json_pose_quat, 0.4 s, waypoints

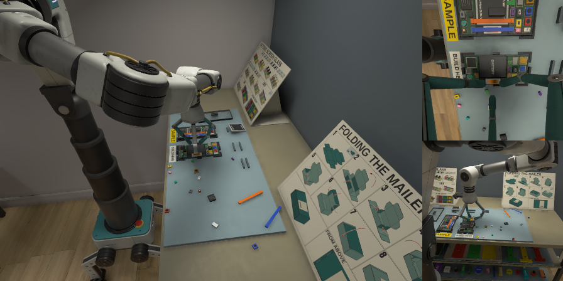R 428 -93 40, 0 -1 -100, 86 -51 0, 32, tips 0 -22 167, 19 11 168, -20 11 168. Base. Camera 430 -807 633, 7 79 -61, 99 -11 -4
{"arm": {"position": [0.428, -0.093, 0.040], "rotation": [0.003, 0.869, 0.495, -0.002], "gripper": 0.032, "thumb": [0.000, -0.022, 0.167], "index": [0.019, 0.011, 0.168], "middle": [-0.020, 0.011, 0.168]}, "base": [0.000, 0.000, 0.000]}

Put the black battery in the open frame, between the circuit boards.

{"arm": {"position": [0.427, -0.093, 0.047], "rotation": [0.000, 0.869, 0.495, 0.001], "index": [0.019, 0.011, 0.167]}}
